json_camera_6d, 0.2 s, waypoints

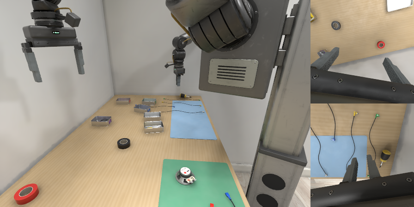R 168 -144 1171, 3 93 36, -10 -35 93, 24. L -270 -86 456, 3 93 36, -58 31 -75, 110. Base. Camera 433, -3 -93 -36
{"right": {"position": [0.168, -0.144, 1.171], "rotation": [-0.994, 0.061, -0.086, -0.102, -0.355, 0.929], "gripper": 0.024}, "left": {"position": [-0.270, -0.086, 0.456], "rotation": [0.815, 0.191, -0.548, -0.579, 0.310, -0.754], "gripper": 0.110}, "base": [0.000, 0.000, 0.000]}

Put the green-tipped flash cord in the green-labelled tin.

{"right": {"position": [0.180, -0.130, 1.194], "rotation": [-0.989, 0.077, -0.126, -0.145, -0.352, 0.925], "gripper": 0.021}, "left": {"position": [-0.270, -0.086, 0.456], "rotation": [0.815, 0.190, -0.548, -0.579, 0.310, -0.754], "gripper": 0.110}, "base": [0.000, 0.000, 0.000]}
